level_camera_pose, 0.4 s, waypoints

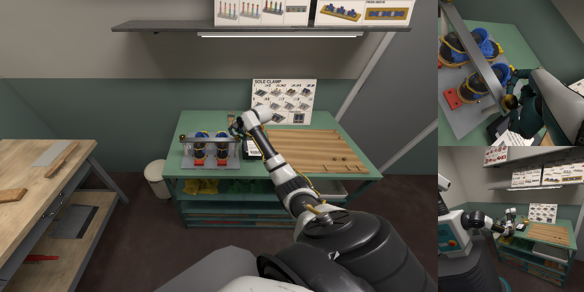R 95 557 613, 0 100 -1, -50 0 87, 9, tips 6 30 108, 28 63 108, 7 45 69, -10 41 62, -22 41 56. Base. Head -30 45. Camera 710, 0 71 71, 100 0 0
R524639403500600499450500587009t500500500i500500500m500500500r500500500l500500500 B500500500 E500500

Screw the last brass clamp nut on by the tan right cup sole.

R524639403500600499450500587000t511505496i492496496m500500499 E501500
